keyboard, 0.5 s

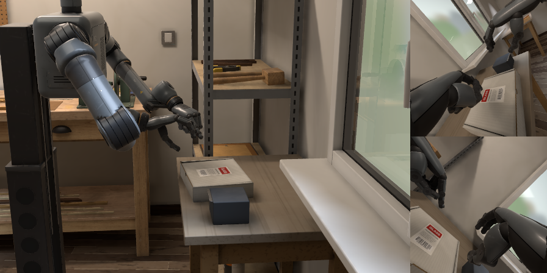R -70 503 1728, 64 76 -6, 76 -63 16, 51, tips 16 13 123, 27 80 125, 6 80 125, -16 80 121. L -50 545 1911, 25 94 -23, -68 34 65, 0, tips 37 -79 94, 29 -108 123, 6 -40 68, -13 -37 65. Base. Camera 699, 0 27 96, 100 0 0

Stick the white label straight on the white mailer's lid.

R> x1 L> d25 f22 s8 thumb -1 1 1 index -1 0 0 middle 0 0 -1
